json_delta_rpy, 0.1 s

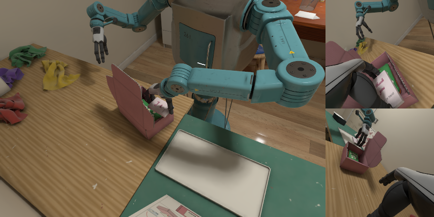R 437 -333 153, 17 20 -97, 62 74 26, 96, tips 15 -12 123, 21 102 126, 4 106 125. L 447 90 119, 0 -1 -100, -14 99 -1, 85, tips 15 5 125, 22 -94 126, 4 -96 125. Base. Camera 757 484 664, -42 -52 -75, -73 68 -6

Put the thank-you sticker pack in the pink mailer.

{"left": {"position": {"x": 3.5, "y": -23.2, "z": -3.3}, "rotation": {"roll": 0.3, "pitch": 0.2, "yaw": -0.7}, "grip": 0.73}}
